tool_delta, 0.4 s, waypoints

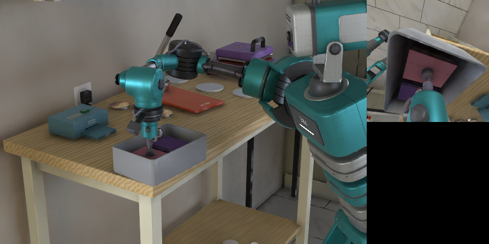R -84 561 1277, 0 100 0, -100 0 8, 0. Camera 1574, 0 35 94, 100 1 0

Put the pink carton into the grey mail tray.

R500500505500500500540
